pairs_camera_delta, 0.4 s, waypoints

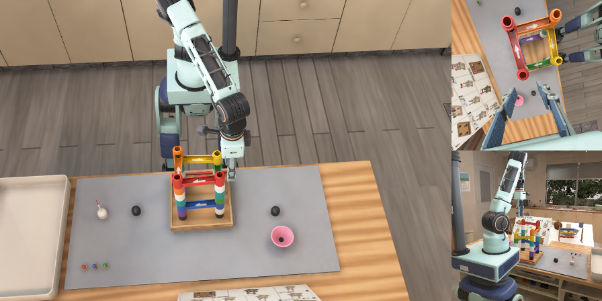R 14 49 1396, -1 55 84, -7 -83 55, 53. Base. Camera 1541, 1 -55 -83

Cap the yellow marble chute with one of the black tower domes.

position x=+117 y=+45 z=+87 rotation rx=-0.3 ry=+8.5 rz=+12.7 | base forward=+0 left=+0 turn_left=+0.0
